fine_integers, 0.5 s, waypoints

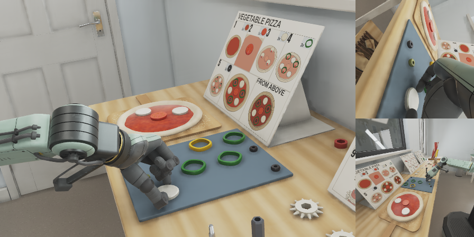R 470 -238 875, 38 -39 -84, 72 70 0, 24, tips 22 26 129, 22 85 131, 8 52 81, -13 50 72. Base. Camera 103 -758 1299, 57 72 -39, 74 -66 -12
47029,-23844,87479,10070,23871,-2972,2364,2230,2606,12879,2248,8515,13061,800,5245,8084,-1315,4958,7218,0,0,0

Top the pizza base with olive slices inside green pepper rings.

47195,-23546,88775,10017,23897,-2966,1957,2288,2777,12841,2320,8120,12968,797,5237,8099,-1313,4992,7113,-4,1,1
